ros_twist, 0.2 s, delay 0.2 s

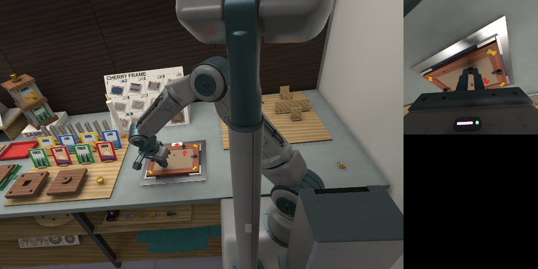R 337 452 59, 28 -10 -95, 35 94 0, 12. Base. Camera -361 178 768, 77 10 -63, 3 -99 -13

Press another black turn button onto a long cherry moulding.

twist: {linear: {x: -0.042, y: 0.014, z: -0.005}, angular: {x: 0.00, y: 0.00, z: 0.00}}
gripper: {position: 0.000}
cmd_vel: {linear: {x: 0.000, y: 0.000}, angular: {z: 0.00}}
